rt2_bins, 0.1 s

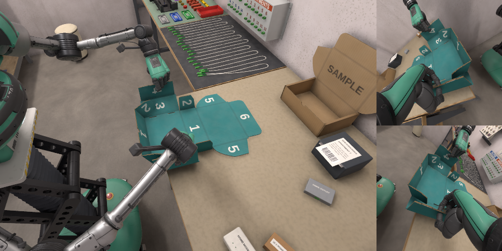R 477 -162 100, -1 -5 -100, 23 97 -5, 0, tips 16 37 106, 20 51 108, 6 45 63, -10 43 56, -22 42 51. L 490 185 101, 0 6 -100, -17 98 5, 0, tips 16 -37 106, 19 -51 108, 6 -45 63, -10 -43 56, -22 -42 51. Base. Camera 419 -531 693, 17 62 -76, 95 -30 -4

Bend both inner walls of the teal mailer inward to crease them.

0 128 128 128 130 127 129 255 127 125 129 128 130 130 128 128 128 128 128 128 128 128 128 128 128 128 126 127 128 254 128 131 129 128 126 130 128 128 128 128 128 128 128 128 128 128 128 128
